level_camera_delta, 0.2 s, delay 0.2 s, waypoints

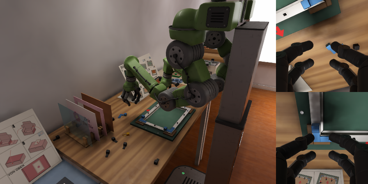R 157 589 1120, -12 99 10, -56 2 -83, 24, tips 18 -20 147, 18 20 147, -18 20 146, -18 -20 146. L -63 552 986, -6 100 7, -85 -1 -52, 30, tips 18 23 147, 18 -23 147, -18 -23 147, -18 23 147. Base. Camera 668, -2 44 90, 100 3 0

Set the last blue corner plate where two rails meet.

R500500499500500500499t500499500i500501500m500500500r500500500 L450540520503431502500i500500500m500500500r500500500 B499500500
